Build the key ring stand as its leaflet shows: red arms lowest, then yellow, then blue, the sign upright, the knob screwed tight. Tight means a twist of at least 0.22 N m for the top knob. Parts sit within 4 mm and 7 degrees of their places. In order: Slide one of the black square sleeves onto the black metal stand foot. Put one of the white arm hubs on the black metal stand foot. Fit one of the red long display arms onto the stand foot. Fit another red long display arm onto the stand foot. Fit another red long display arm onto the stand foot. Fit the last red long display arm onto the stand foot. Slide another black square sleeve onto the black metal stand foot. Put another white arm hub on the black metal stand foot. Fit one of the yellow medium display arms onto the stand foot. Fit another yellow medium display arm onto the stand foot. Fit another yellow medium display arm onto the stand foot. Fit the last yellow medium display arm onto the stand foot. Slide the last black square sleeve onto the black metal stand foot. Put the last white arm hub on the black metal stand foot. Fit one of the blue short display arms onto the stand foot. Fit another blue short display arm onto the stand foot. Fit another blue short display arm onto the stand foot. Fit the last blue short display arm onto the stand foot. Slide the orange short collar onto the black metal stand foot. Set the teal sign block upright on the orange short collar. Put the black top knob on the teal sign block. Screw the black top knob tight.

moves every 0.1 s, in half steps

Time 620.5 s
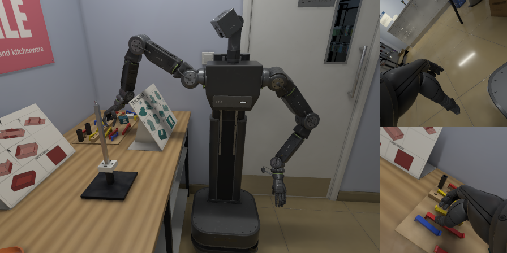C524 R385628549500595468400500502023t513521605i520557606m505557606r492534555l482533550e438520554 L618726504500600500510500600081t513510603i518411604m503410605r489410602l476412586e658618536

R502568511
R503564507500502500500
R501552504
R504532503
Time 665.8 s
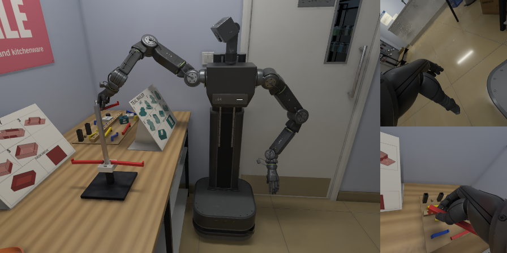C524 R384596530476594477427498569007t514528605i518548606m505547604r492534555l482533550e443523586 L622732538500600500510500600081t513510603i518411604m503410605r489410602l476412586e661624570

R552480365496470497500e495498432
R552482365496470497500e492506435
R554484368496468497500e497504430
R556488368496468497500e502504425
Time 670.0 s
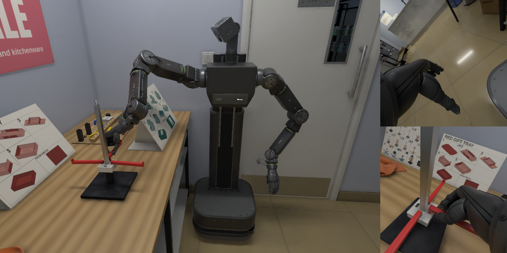C524 R419616450496590457400498506007t514528605i518548606m505547604r492534555l482533550e447539532 L622732538500600500510500600081t513510603i518411604m503410605r489410602l476412586e661624570

hold
hold
R500508502
R500518502
hold
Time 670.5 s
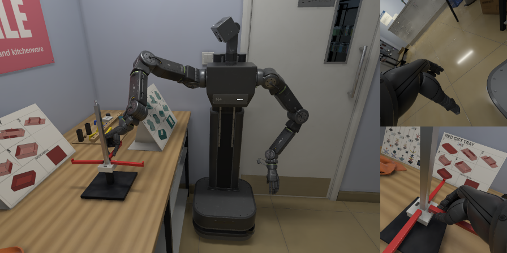C524 R419618450496590457400498506007t514528605i518548606m505547604r492534555l482533550e447540532 L622732538500600500510500600081t513510603i518411604m503410605r489410602l476412586e661624570

hold
R502502502
R502500502
hold
hold
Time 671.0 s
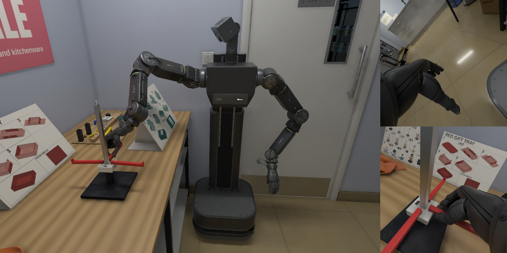C524 R419619450496590457400498506007t514528605i518548606m505547604r492534555l482533550e447541532 L622732538500600500510500600081t513510603i518411604m503410605r489410602l476412586e661624570

Rt499502500i499500500m499500501
Rt500501500i499500500
Rt500499500i500501500m500500499
Rm501500499
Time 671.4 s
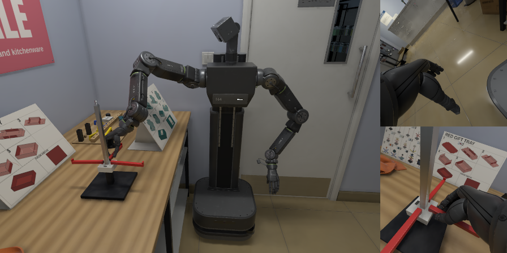C524 R419619450496590457400498506010t513526605i518549607m504549605r492534555l482533550e447541531 L622732538500600500510500600081t513510603i518411604m503410605r489410602l476412586e661624570

Rt500499500i500502500m501502499
R502496502t500498500i500502500m500503500
R502480511t500495499i500507499m500506500
R503462519t500495499i501508499m500506500
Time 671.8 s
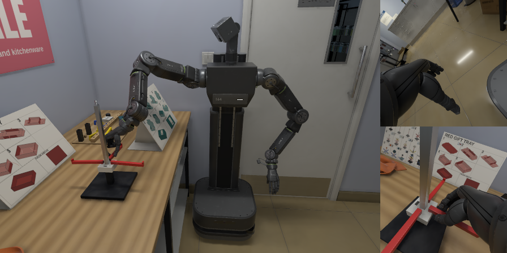C524 R420617450496590457400498506017t513523605i518553606m505553605r492534555l482533550e446540532 L622732538500600500510500600081t513510603i518411604m503410605r489410602l476412586e661624570

R500440531497490504500t500497499i501506499
R498424540494480509500t499499500i501503500m500503501
R495420546491470513500i501500500
R491424547491462515500
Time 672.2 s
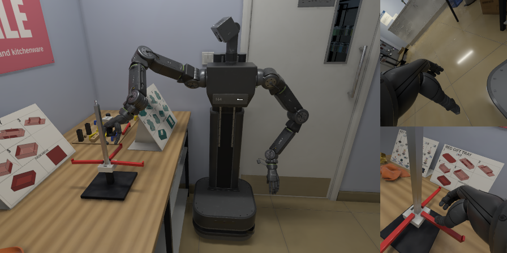C524 R419606456496589454400493495024t513521604i519558606m505557605r492534555l482533550e442535543 L622732538500600500510500600081t513510603i518411604m503410605r489410602l476412586e661624570

R485434544493458515500
R484442542495454515500e464502603
R482450539497454514500e469510596
R480456539499452514500e476510591
